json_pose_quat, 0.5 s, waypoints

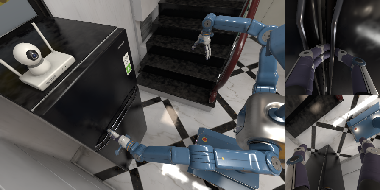R 522 -404 529, 0 1 -100, -86 50 0, 126, tips 0 -75 146, 12 74 147, -12 74 147. L 864 394 436, 99 -12 0, 0 0 100, 6, tips 0 11 145, 12 -11 146, -12 -12 147. Camera 465 538 1221, 34 -49 -80, -89 -44 -11
{"right": {"position": [0.522, -0.404, 0.529], "rotation": [0.003, -0.498, 0.867, 0.001], "gripper": 0.126, "thumb": [0.000, -0.075, 0.146], "index": [0.012, 0.074, 0.147], "middle": [-0.012, 0.074, 0.147]}, "left": {"position": [0.864, 0.394, 0.436], "rotation": [0.530, 0.529, 0.470, 0.468], "gripper": 0.006, "thumb": [0.000, 0.011, 0.145], "index": [0.012, -0.011, 0.146], "middle": [-0.012, -0.012, 0.147]}}

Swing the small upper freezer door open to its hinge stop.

{"left": {"position": [0.848, 0.393, 0.435], "rotation": [0.528, 0.527, 0.472, 0.469], "gripper": 0.000, "thumb": [0.000, -0.014, 0.131], "index": [0.012, 0.009, 0.137], "middle": [-0.012, 0.009, 0.137]}}
